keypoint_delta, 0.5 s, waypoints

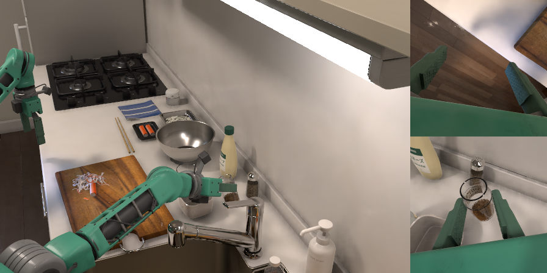R 62 759 1083, 68 45 58, 73 -32 -61, 43. L -564 723 1338, 0 100 0, 65 0 -76, 104. Base. Camera 846, 0 48 88, 100 0 0

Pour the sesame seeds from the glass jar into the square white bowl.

R469494485518498483493466527 L500500500500500500500500500 B500500500
